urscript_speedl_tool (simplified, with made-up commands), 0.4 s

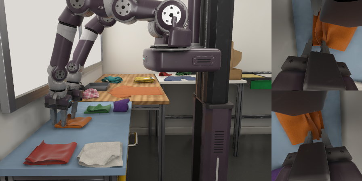R -313 312 1014, -14 98 -17, -99 -12 10, 32. L -327 312 920, -11 98 19, 99 13 -9, 32. Base. Camera 1136, 0 19 98, 100 1 0

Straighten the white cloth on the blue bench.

right: speedl(in_tool([-0.006, 0.001, -0.047, 0.00, 0.00, 0.00]), a=5)
right: rq_move(169)
left: speedl(in_tool([-0.022, 0.022, -0.083, -0.02, 0.03, -0.02]), a=5)
left: rq_move(168)
set_base([0.000, 0.000, 0.000])
